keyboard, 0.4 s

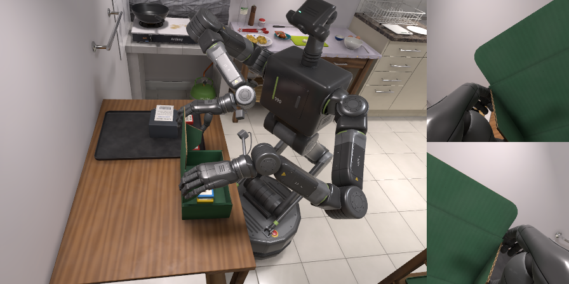R -25 604 717, -45 88 -15, -89 -45 5, 55, tips 16 12 125, 21 82 125, 4 82 125, -12 83 121, -28 85 109. L 5 626 484, -48 88 2, 84 45 29, 54, tips 14 -12 124, 22 -81 126, 4 -82 125, -12 -83 122, -27 -84 109. Base. Camera 801, 7 68 73, 100 -10 0

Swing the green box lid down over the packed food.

R> a6 f4 s2 k5 q4 l9 z8 thumb -2 -5 0 index 0 3 0 middle 1 3 0 ring 0 3 0 little 0 2 0 L> a6 f4 w1 i7 e6 l8 z8 thumb 1 5 0 index -2 -4 0 middle 0 -3 0 ring 0 -3 0 little 0 -3 0
